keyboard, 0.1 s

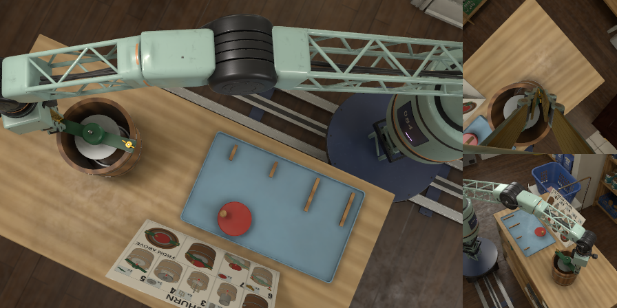R -441 1271 265, 0 100 -1, -25 1 97, 14. Base. Camera 1506, 1 99 14, 100 -1 0

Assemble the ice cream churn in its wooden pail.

> z29
